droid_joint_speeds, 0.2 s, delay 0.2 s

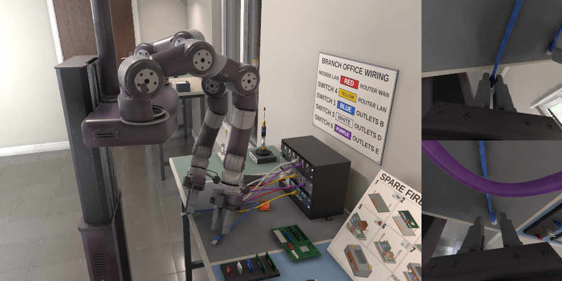R joints -20 76 28 87 127 -12 26, 268 -154 41, -25 -27 -93, 75 -67 0, 32. L joints -29 73 55 73 -62 -43 -86, 170 -24 34, -26 -55 -80, 26 -83 49, 12. Torso joints 984. Base. Camera 173 -1091 735, 7 92 -38, 100 -8 -2

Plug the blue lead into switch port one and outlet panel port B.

[0.02, 0.05, 0.04, -0.08, -0.06, 0.00, 0.04, 0.66, 0.00, 0.00, 0.00, 0.00, 0.00, 0.00, 0.00, 1.00, 0.000, 0.000, 0.000, 0.00]
